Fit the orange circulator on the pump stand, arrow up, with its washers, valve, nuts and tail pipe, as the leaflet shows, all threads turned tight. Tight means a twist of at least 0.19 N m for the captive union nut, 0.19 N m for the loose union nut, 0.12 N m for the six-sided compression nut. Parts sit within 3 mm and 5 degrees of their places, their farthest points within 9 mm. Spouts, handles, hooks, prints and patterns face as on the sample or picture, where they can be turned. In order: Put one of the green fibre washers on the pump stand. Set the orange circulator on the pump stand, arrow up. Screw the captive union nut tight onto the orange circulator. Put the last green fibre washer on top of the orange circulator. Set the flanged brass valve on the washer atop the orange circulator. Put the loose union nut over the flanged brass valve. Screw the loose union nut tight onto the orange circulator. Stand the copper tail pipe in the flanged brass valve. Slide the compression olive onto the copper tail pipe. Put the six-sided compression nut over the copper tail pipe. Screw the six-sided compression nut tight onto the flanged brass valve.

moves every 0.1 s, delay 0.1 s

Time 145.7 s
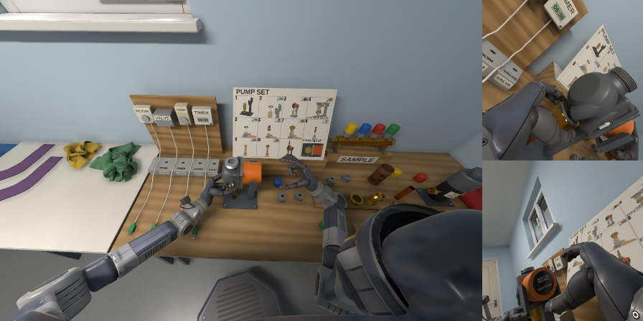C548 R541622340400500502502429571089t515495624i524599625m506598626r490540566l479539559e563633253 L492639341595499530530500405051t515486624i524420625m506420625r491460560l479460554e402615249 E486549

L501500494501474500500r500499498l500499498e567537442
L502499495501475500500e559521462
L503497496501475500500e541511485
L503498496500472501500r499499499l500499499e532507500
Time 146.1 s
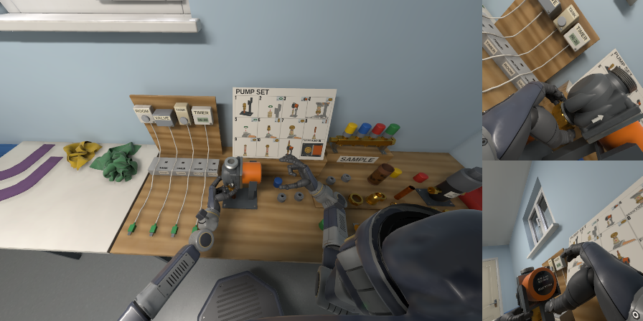C548 R541622340400500502502429571089t515495624i524599625m506598626r490540566l479539559e562633254 L492639341576499564564499424051t514486624i524420625m506420625r491459558l479459552e428631224 E486549

L503499497500470501500e541506504
L504499497500469501500
L504500496500470501500t504473495i499512499m500514497r500499499e571499494
L503500496500476501500e565494494
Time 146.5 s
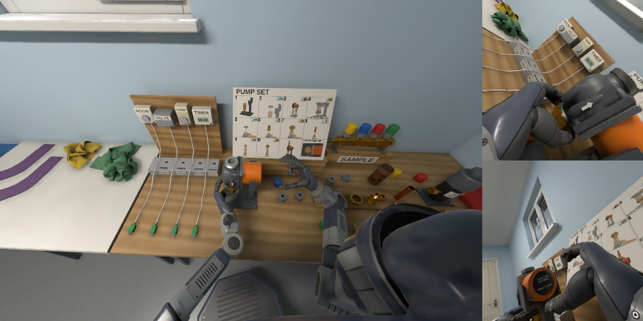C548 R541622340400500502502429571089t515495624i524599625m506598626r490540566l479539559e563633254 L493638342541500591591499459051t513487624i524421625m506421625r490458557l478458552e446634224 E486549

L503500496501484501500e545492498
L501499497501492500500
hold
hold
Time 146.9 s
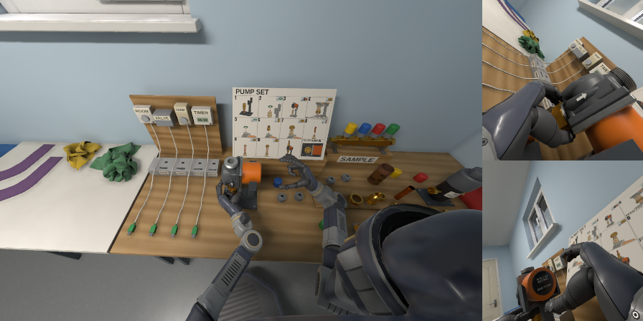C548 R541622340400500502502429571089t515495624i524599625m506598626r490540566l479539559e562633253 L492639341521500598598499479051t514486625i524420626m506420626r490458556l478458551e466631223 E486549

hold
Lt502482497i499508499m500509498
Lt500496500i500502500m500502500
Lt500501500i500499500m500499500
Lt500502500i500498500m500498500
Lt500503500i500497500m500497500
Lt500504500i500497500m500497500
hold
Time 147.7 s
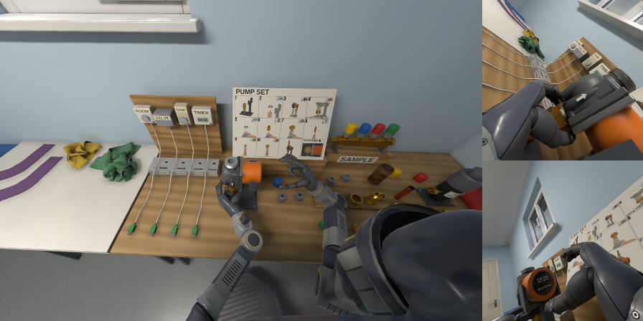C548 R541622340400500502502429571089t515495624i524599625m506598626r490540566l479539559e562633254 L493638341521500598598499479057t514489625i524417626m506417626r490458556l478458551e466631223 E486549

Lm500499500r500501502l500501502
L499500499500501500500t501500500i500501500r500502506l500501503
L498500499500505500500t501499500i500501500l500501503
L497500499500510500500m500501500l501503503
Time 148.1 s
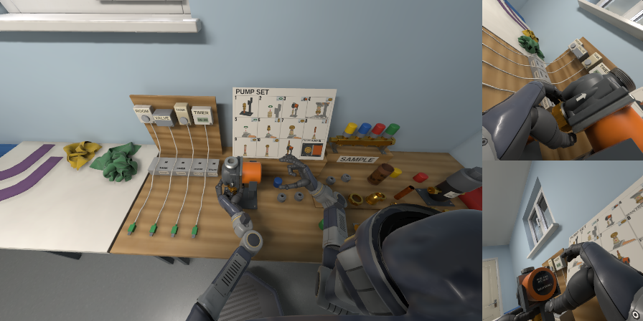C548 R541622340400500502502429571089t515495624i524599625m506598626r490540566l479539559e562633254 L493639341522500598598500478061t514492625i524416626m506415626r490459559l478459553e466631223 E486549

L496500500500518500500r500500502l501502503
L495499501500525500500t500499500r500500502l501501503
L495498501501528500500r500500502e427499513
L496499501501528500500r500500502
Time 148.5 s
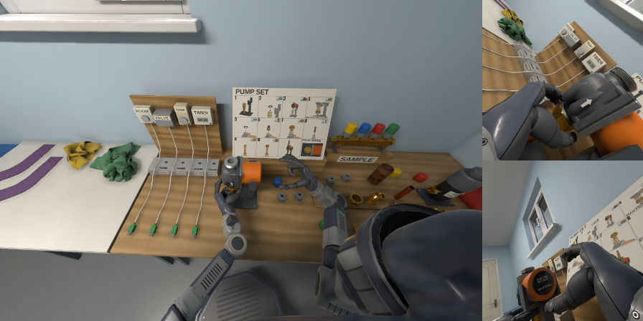C548 R541622340400500502502429571089t515495624i524599625m506598626r490540566l479539559e562633254 L492639341546500589589500454060t515491625i524416626m506416626r490460563l479462557e446634224 E486549

L496500501500528500500r500500502l500500501
L497499501500528500500l500500501
L497500502500528501500l500500501
L497501503500528501500
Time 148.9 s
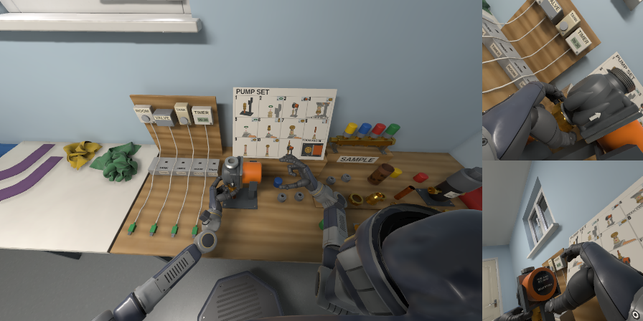C548 R541622340400500502502429571089t515495624i524599625m506598626r490540566l479539559e563633254 L492638341579499561561500421059t515491625i524416626m506416626r490460566l479462559e420629232 E486549

L497500503500528500500m500500499
L498499504500528499500
L498498504500527499500
L499497504500527500500
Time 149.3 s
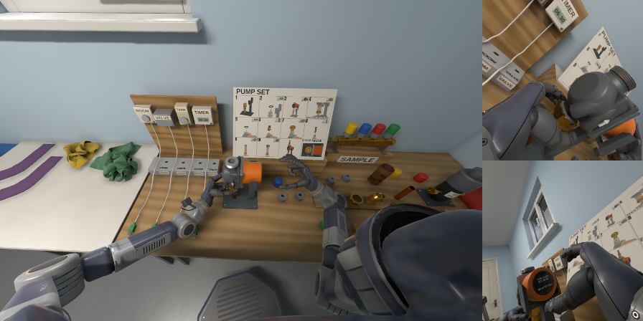C548 R541622340400500502502429571089t515495624i524599625m506598626r490540566l479539559e563633253 L493639341597500522522500403060t515491625i524416626m506416625r490460566l479462559e399606260 E486549

L500497504500528500500
L501498504500527499500e525480535
L500499503500522500500e523496521
L499500501499515500500
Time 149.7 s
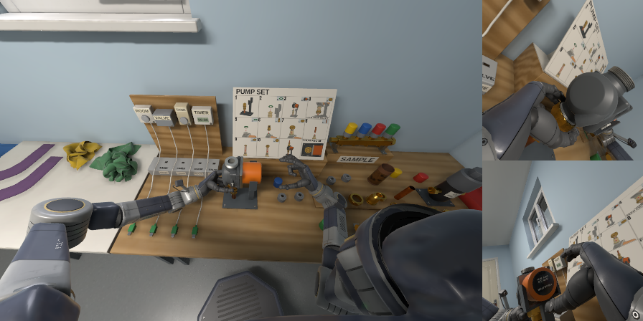C548 R541622340400500502502429571089t515495624i524599625m506598626r490540566l479539559e562633253 L493638342598500481481501402059t515491625i524416626m506416625r490460566l479462559e404589282 E486549

L499499500499507500500
L500499498500502500500
hold
hold
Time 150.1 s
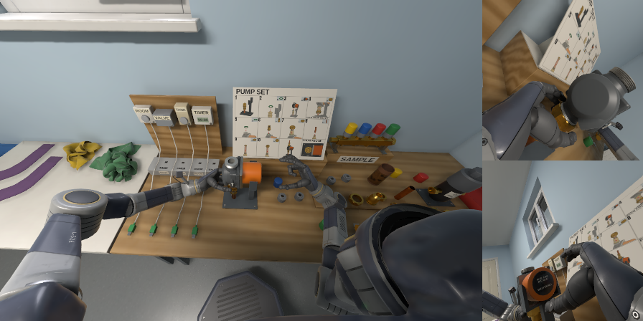C548 R541622340400500502502429571089t515495624i524599625m506598626r490540566l479539559e562633253 L492638341594500467467500406059t515491625i524416626m506416625r490460566l479462559e409588286 E486549

L500500499t500496500i500499500m500505501e499506496
Le498507495
L500500498499498500500t500496500m501500500
L500500497499495500500t500496500e492505491
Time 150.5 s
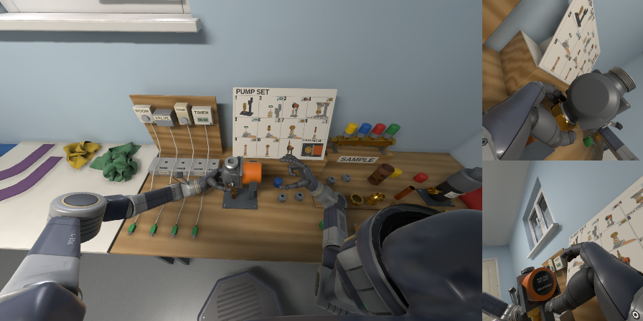C548 R541622340400500502502429571089t515495624i524599625m506598626r490540566l479539559e562633253 L492639342594500467467500406056t515488625i524415626m506418626r490460566l479462559e408589284 E486549

L499499497500490500500t500496500
L499499496501485500500i500501500m500503500
L499499495501478500500t501488499i499506500m499508499r500500498l500499499
L500500494500472500500t502478496i499511499m499512498r500500497l501500497
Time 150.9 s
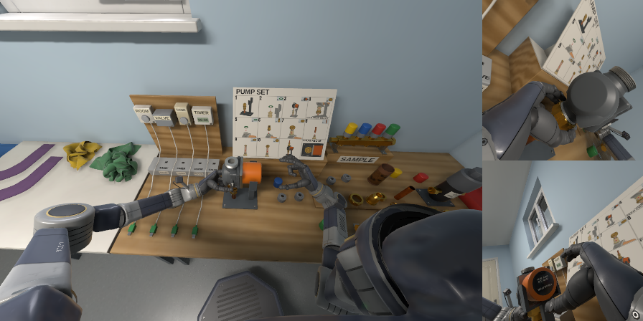C548 R541622340400500502502429571089t515495624i524599625m506598626r490540566l479539559e562633253 L493639341598500481481500402055t515486625i524415626m507416625r490460566l479462559e402593278 E486549

L500500494500470500500t502475495i499512499m499513497l501500497
L500500494500470500500t502474494i499513498m500515496r500500497l501499497e521563423
L500500494500471500500t501475494i499514498m500516496r500500497l501499497e542560423
L500500494500472501500e560550429
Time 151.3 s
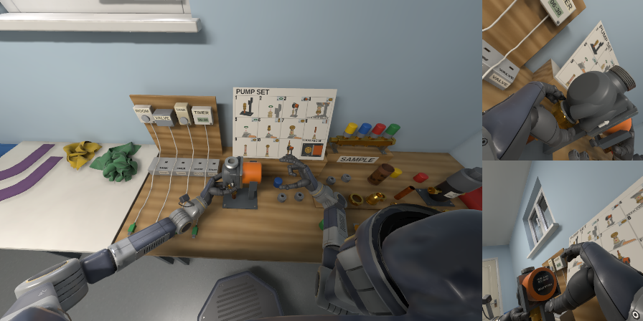C548 R541622340400500502502429571089t515495624i524599625m506598626r490540566l479539559e563633253 L493639341597499525525500403050t515483624i524417626m506418625r490460563l479461556e402615249 E486549

L500499495500474501500m500514497r500500497l500500498e567535442
L501498496501476500500e557520463
L501497497501477500500e538510485
L501497497501474501500m501514497r500499498l500499499
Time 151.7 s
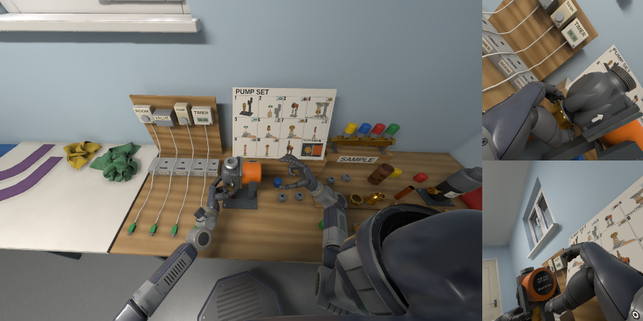C548 R541622340400500502502429571089t515495624i524599625m506598626r490540566l479539559e562633253 L493639341580500560560499420049t515483624i524418625m505419625r490460559l479460553e428631224 E486549

L502498496501470501500
L502499497500469501500
L503499496500470501500t502473494i499512499m502512497r499499499l500499499e566499497
L502499496501475500500
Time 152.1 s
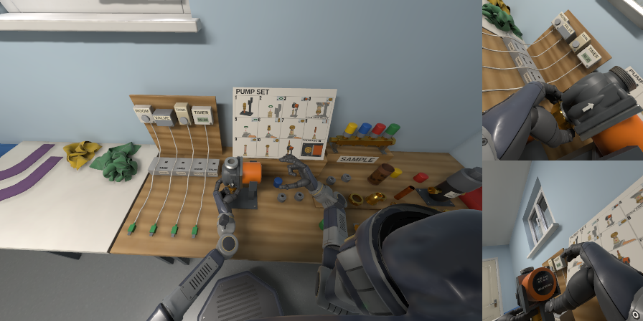C548 R541622340400500502502429571089t515495624i524599625m506598626r490540566l479539559e562633253 L493639341548500588588499452049t514484624i524419625m505421625r491459557l479459552e445634224 E486549

L502500495500482500500
L500498497500490501500m501513497r500499499
hold
hold
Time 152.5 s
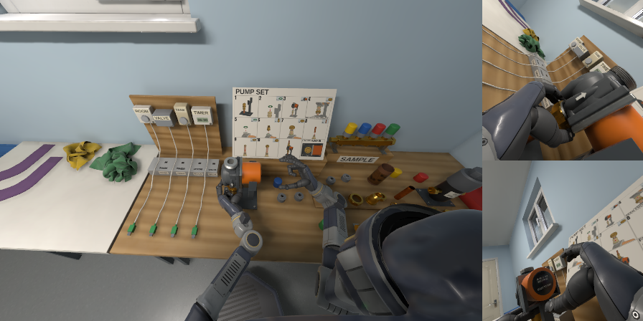C548 R541623340400500502502429571089t515495624i524599625m506598626r490540566l479539559e562633253 L493639341521501598598499479050t515484624i524419625m505420625r490458557l478459551e466631223 E486549

hold
L499499498500500500500
hold
hold
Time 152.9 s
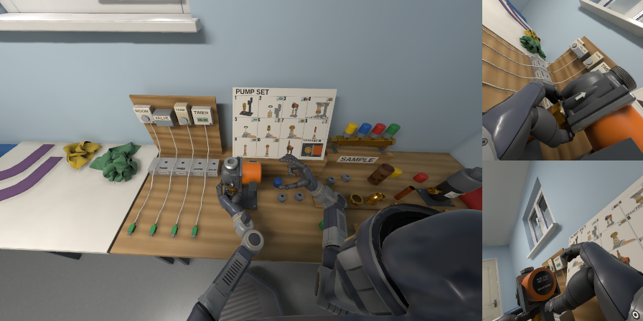C548 R541622340400500502502429571089t515495624i524599625m506598626r490540566l479539559e562633253 L493639341520501598598498480049t515484624i524419625m505420625r490458556l478459551e467631223 E486549

hold
Lt501478496i499511499m501511498
L499499498501501501500t500491499i499504500m501505499
L498499498502501501500t500501500i500499500m500499500
Lt500502500i500498500m500498500
L499498498t500502500i500497500m500497500
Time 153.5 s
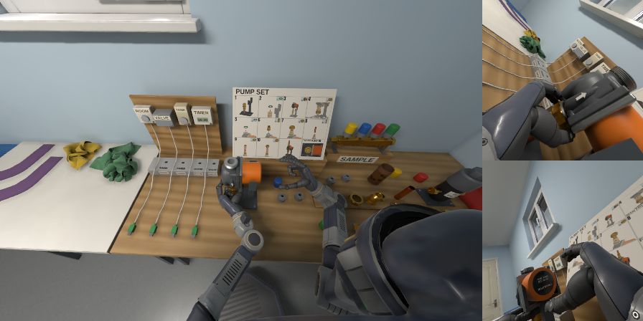C548 R541622340400500502502429571089t515495624i524599625m506598626r490540566l479539559e562633253 L493639341521500598598499479053t514486624i524417626m505418626r490458556l478459551e467631223 E486549

Lt500503500i500496500m500496500
Li500498500
Li500501500m500499500r500500501
L499500499500501501500t500502500m501501500r500502503l500501504
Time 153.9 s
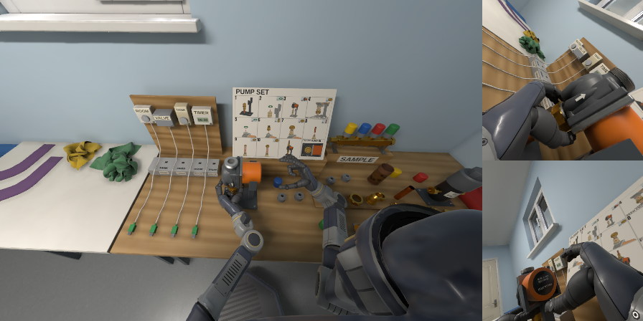C548 R541622340400500502502429571089t515495624i524599625m506598626r490540566l479539559e562633254 L493638341521500598598499479060t514489624i524414626m505414626r490458556l478459551e467631223 E486549

L499501499500503501500t501501500r500502506l500501503
L498500499500507500500r500501504l500502506
L496499499500515499500
L495499500500524500500r500500502l501501504
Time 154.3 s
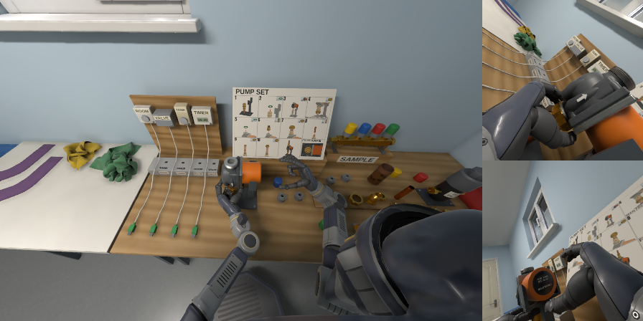C548 R541622340400500502502429571089t515495624i524599625m506598626r490540566l479539559e562633254 L493639341529500596596500471059t515490624i524416626m506415626r490460562l478460556e462632223 E486549

L495499501500528500500
L496499501500528500500r500500502e434495513
L497499501500528500500r500500502l500500501e444490511
L496500501500528500500r500500502
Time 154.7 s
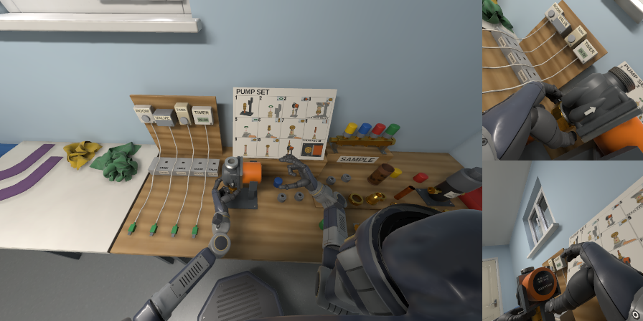C548 R541622340400500502502429571089t515495624i524599625m506598626r490540566l479539559e563633254 L493638341565500576576500435059t515490624i524416626m506415626r490460564l479461559e435633227 E486549

L497500501501527500500r500500502
L497500502500526500500
L497500504500527500500e444453561
L497500504500528499500e454441572
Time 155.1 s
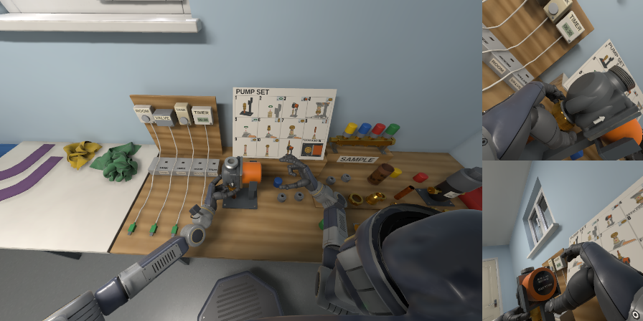C548 R541622340400500502502429571089t515495624i524599625m506598626r490540566l479539559e563633254 L493639341590500543543500410060t515490624i524416626m506415626r490460566l478461560e410623239 E486549

L498499504500528499500e473435574
L498498504500527500500e494439569
L499497504500527500500
L500497504500528499500e523468546
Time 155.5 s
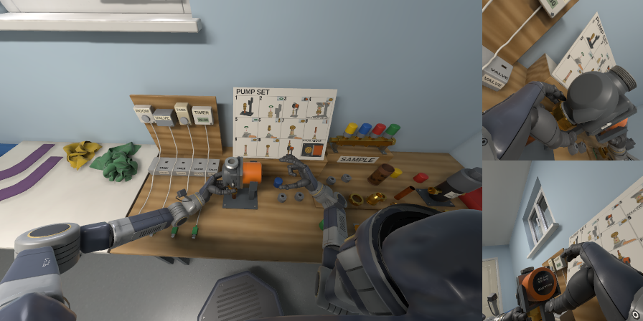C548 R541622340400500502502429571089t515495624i524599625m506598626r490540566l479539559e563633253 L493639341600500502502501400059t515490624i524416626m506415626r490460566l478461560e398597270 E486549

L500498503499524499500e525486530
L500499502499519500500e522498518
L500499500500512500500
L500500499
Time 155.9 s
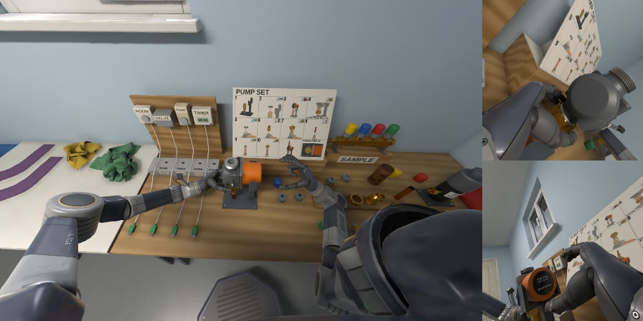C548 R541623340400500502502429571089t515495624i524599625m506598626r490540566l479539559e562633253 L493639341595500468468500405059t515490624i524416626m506415626r490460566l478461560e407588284 E486549

hold
hold
Lt500499500i500501500m500502500
L499499499500499500500t500495500i500505500m500505500e497503496
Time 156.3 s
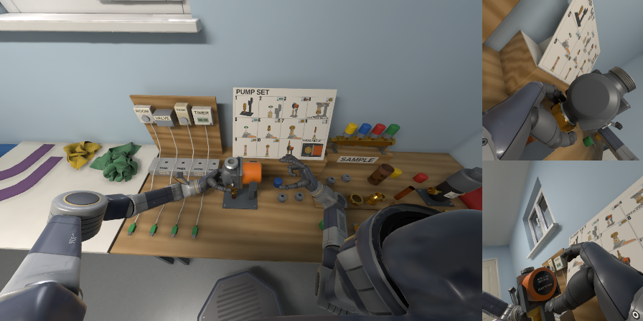C548 R541623340400500502502429571089t515495624i524599625m506598626r490540566l479539559e563633253 L493639341594500467467500406059t515490624i524416626m506416626r490460566l478461560e409589285 E486549

L499499499500498500500m500505500e494504493
L499499498500495500500t500496500i500505500m500506500e491506490
L499499497500490500500t500496500i500502500m500503499e486508485
L499499496500485500500t501485498i499506499m500507498r500500498l500500498
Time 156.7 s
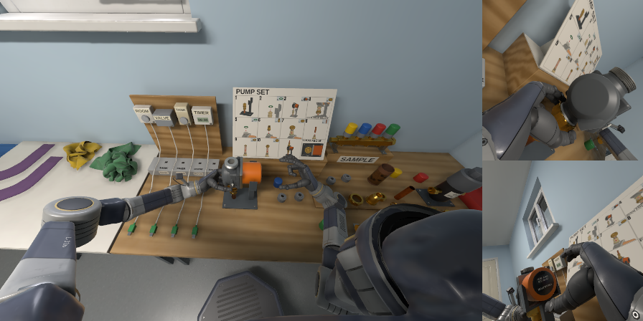C548 R541622340400500502502429571089t515495624i524599625m506598626r490540566l479539559e562633253 L492639341597500475475500403054t515488625i524419626m506419626r490460566l478461560e404591280 E486549

L499500495500478500500t502475496i499511499m500511497r500500497l501500497
L499500494500472500500t502474495i499513498m500513497
L499500493500470500500t501473495i499515498m500515497r500500497l501499497
L499500494500471500500t501474495r500500497
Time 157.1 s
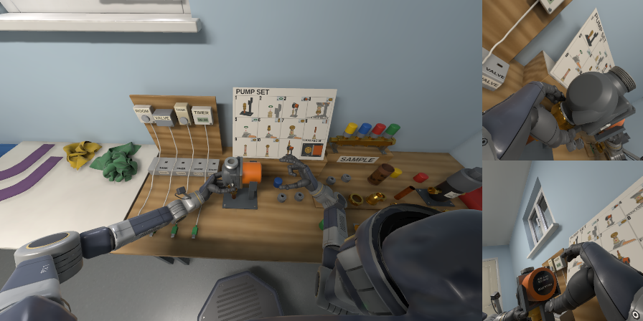C548 R541622340400500502502429571089t515495624i524599625m506598626r490540566l479539559e562633253 L493639341600500508508500400050t516485624i524420625m506420626r490460563l479461557e398601266 E486549

L499500494500472500500t501475495m499516496l501500498e540558425
L500500493500473501500m499515496r500500497l500500498e557549431
L500500494500475500500e566537441
L501499495501478500500r500499497l500500498e559522459
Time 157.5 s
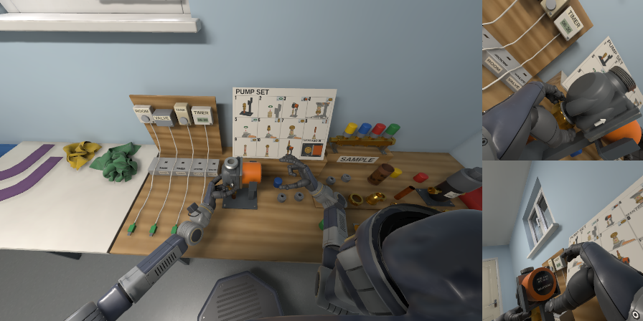C548 R541622340400500502502429571089t515495624i524599625m506598626r490540566l479539559e562633253 L492639341588500548548499412050t516485624i524419626m506420626r490460560l479460554e414626234 E486549

L501497496501479500500e540511480
L501497496501476500500l500499498e526506497
L502498495501471500500r499499499e529505505
L503499495500469501500
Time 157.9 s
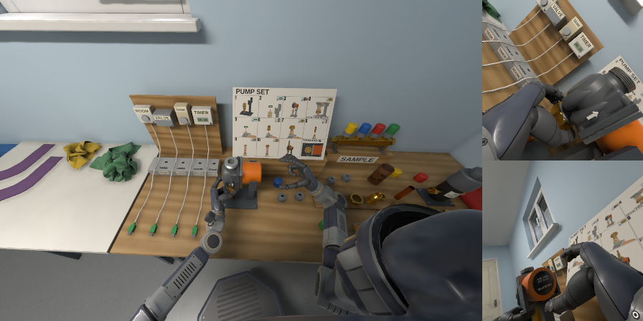C548 R541622340400500502502429571089t515495624i524599625m506598626r490540566l479539559e562633253 L493638341566500575575500434050t514485624i524420626m505421626r490459557l479460552e433633223 E486549

L503499496500469501500e563502498
L503499495500473500500r500499499l500499499e565497496
L502499495500479500500
L501499496501488501500
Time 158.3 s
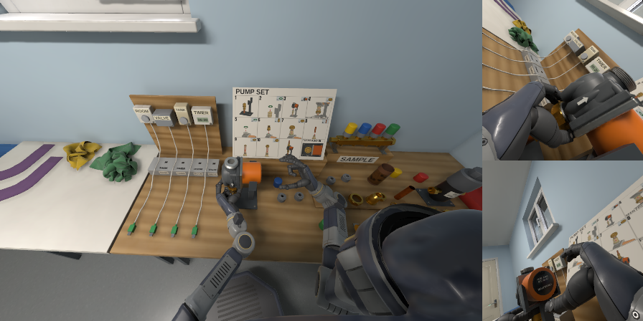C548 R541622340400500502502429571089t515495624i524599625m506598626r490540566l479539559e562633253 L493638341528501596596499472050t515485624i524421626m505421625r490458556l478459551e457633223 E486549

L500499497501495501500
hold
hold
L499499498500500500500
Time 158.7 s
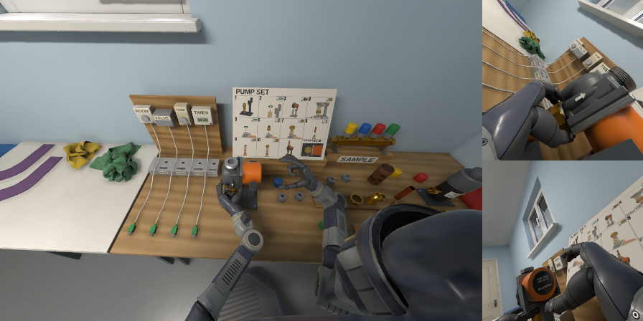C548 R541622340400500502502429571089t515495624i524599625m506598626r490540566l479539559e562633253 L493638341521501598598500479050t515486624i524421626m505421625r490458556l478458551e466631223 E486549

hold
hold
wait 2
L499499498500500500500
hold
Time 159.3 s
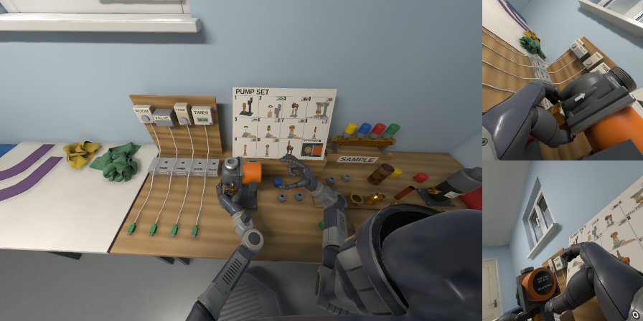C548 R541622340400500502502429571089t515495624i524599625m506598626r490540566l479539559e562633253 L493638341520501598598499480050t515486624i524421626m505421625r490458556l478458551e466631224 E486549

hold
hold
Lt501482497i498509499m501509498
L499499497502501501500t500496500i500502500m500502500
Lt500501500i500499500m500499500
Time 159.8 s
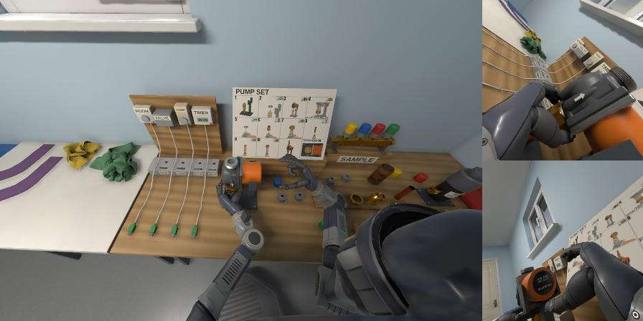C548 R541622340400500502502429571089t515495624i524599625m506598626r490540566l479539559e562633253 L493638341520501598598499480051t515486624i524420626m505420626r490458556l478458551e467631224 E486549

Lt500502500i500498500m500498500
Lt500503500i500497500m500497500
Lt500503500i500496500m500497500
Lt500503500m500497500
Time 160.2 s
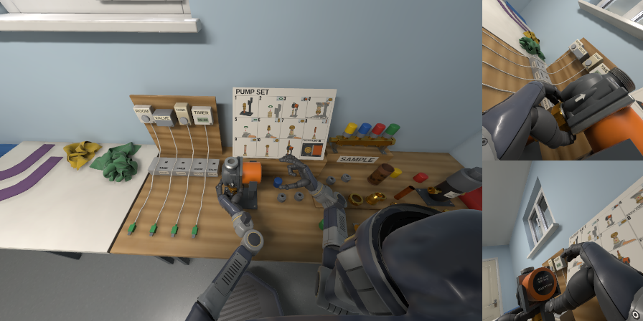C548 R541622340400500502502429571089t515495624i524599625m506598626r490540566l479539559e562633254 L493638341520500598598500480059t515490625i524416626m505417626r490458556l478458551e466632224 E486549

Li500499500m500499500r500501502l500501502
L499500499500502500500t500501500m501500500r500501504l500501503
L499500499500505500500t500499500r500503505l501502506
L498500499500510500500r500501506l500501504
L495499500501519500500l500500502
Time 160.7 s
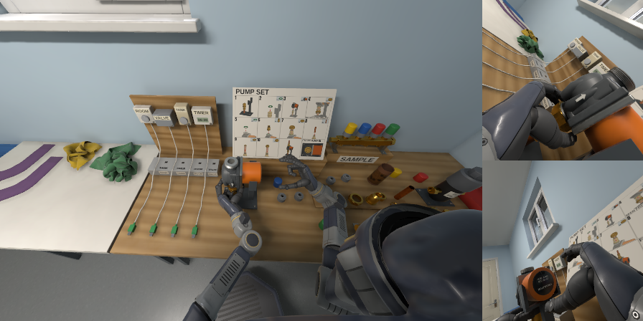C548 R541622340400500502502429571089t515495624i524599625m506598626r490540566l479539559e562633254 L493638341524501597597500476061t515491625i524415626m506416626r490459560l478460554e464632223 E486549

L495499500501526500500r500499503l500500502
L495499500500528500500r500500502
L496499501500528500500r500500502e441493509
L497499502500528500500l501500502e451490509
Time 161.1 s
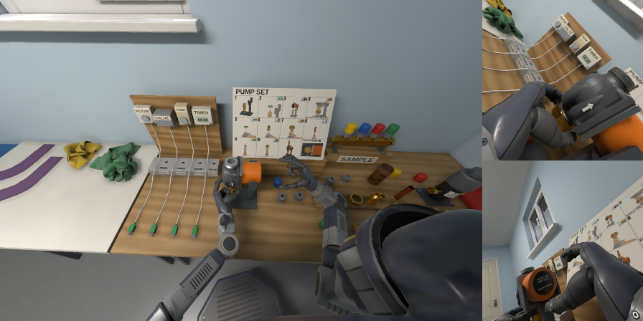C548 R541622340400500502502429571089t515495624i524599625m506598626r490540566l479539559e562633254 L493638341556500583583500444060t515491625i524415626m506416626r490460564l478460557e438633226 E486549

L496500501500528500500r500500501
L497500501500528500500
L496500503500527500500e439461553
L497499504500527500500e446450564
